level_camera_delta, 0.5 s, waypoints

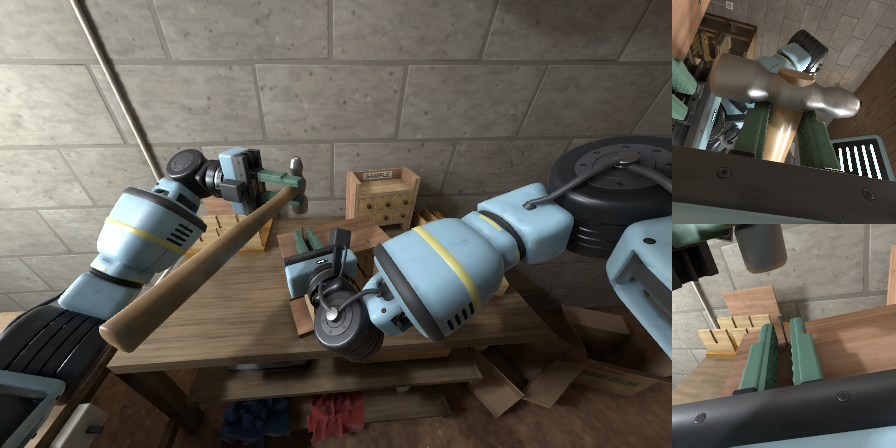R -63 273 352, -39 3 92, 92 0 39, 13. L -69 168 341, 95 2 -31, 2 -100 1, 25. Base. Head -4 35. Camera 1332, 0 57 82, 100 0 0

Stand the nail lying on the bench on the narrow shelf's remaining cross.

R513492470499500500524 L500499500500500500475 B500500500 E501500
